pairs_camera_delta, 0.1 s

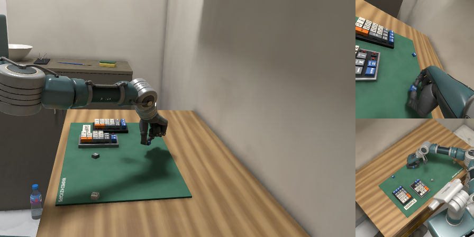R -98 84 1071, -9 95 31, 35 -26 90, 4, tips 18 32 107, 18 60 108, 6 43 67, -10 40 60, -21 39 54. Base. Camera 463, 9 -94 -32

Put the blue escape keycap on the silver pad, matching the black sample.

position x=-33 y=-14 z=+16 rotation rx=-0.7 ry=+12.7 rz=+4.6 grip=-4 thumb thumb_x=+1 thumb_y=+4 thumb_z=-2 index index_x=+1 index_y=-5 index_z=-2 middle middle_x=+0 middle_y=+1 middle_z=-2 ring ring_x=+0 ring_y=+1 ring_z=-1 little little_x=+0 little_y=+1 little_z=-2 | base forward=+0 left=+0 turn_left=+0.0
